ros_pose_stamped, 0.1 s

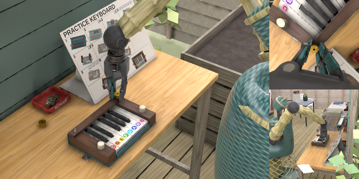R 603 52 80, 0 1 -100, 92 40 0, 24. Camera -189 1018 1049, 47 -64 -61, -80 -60 0
pose: {position: {x: 0.6032, y: 0.0519, z: 0.0802}, orientation: {x: -0.549, y: -0.836, z: -0.003, w: 0.002}}
gripper: {position: 0.0238}

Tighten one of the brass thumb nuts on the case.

pose: {position: {x: 0.6020, y: 0.0520, z: 0.0790}, orientation: {x: -0.589, y: -0.808, z: -0.003, w: 0.002}}
gripper: {position: 0.0005}
